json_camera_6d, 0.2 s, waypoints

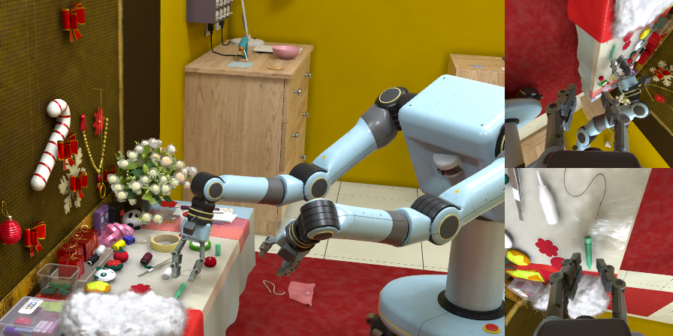R -170 269 1926, -26 96 4, 96 27 -10, 27. L 47 204 1715, -37 45 81, -79 -61 -3, 44. Camera 883, 4 -95 -30
{"right": {"position": [-0.170, 0.269, 1.926], "rotation": [0.107, -0.017, 0.994, 0.959, 0.266, -0.099], "gripper": 0.027}, "left": {"position": [0.047, 0.204, 1.715], "rotation": [-0.480, 0.657, -0.582, -0.794, -0.607, -0.032], "gripper": 0.044}}

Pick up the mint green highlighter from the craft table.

{"right": {"position": [-0.176, 0.286, 1.922], "rotation": [0.107, -0.016, 0.994, 0.959, 0.267, -0.099], "gripper": 0.023}, "left": {"position": [0.046, 0.204, 1.715], "rotation": [-0.480, 0.657, -0.581, -0.794, -0.607, -0.031], "gripper": 0.044}}
